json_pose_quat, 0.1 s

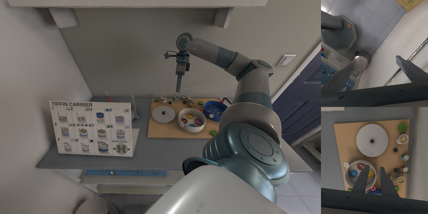R 453 -556 1097, 1 0 -100, 54 -84 0, 31. L 198 553 1194, 0 0 -100, 0 100 0, 128. Base. Head -45 41. Camera 112 -59 1461, 53 -53 -66, -70 -71 0
{"right": {"position": [0.453, -0.556, 1.097], "rotation": [0.000, -0.959, -0.283, -0.004], "gripper": 0.031}, "left": {"position": [0.198, 0.553, 1.194], "rotation": [0.001, 0.000, -1.000, 0.001], "gripper": 0.128}, "base": [0.000, 0.000, 0.000], "head": [-0.778, 0.722]}

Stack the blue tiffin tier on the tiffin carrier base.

{"right": {"position": [0.389, -0.589, 1.091], "rotation": [-0.002, -0.954, -0.300, 0.001], "gripper": 0.028}, "left": {"rotation": [0.000, 0.000, -1.000, 0.000]}}
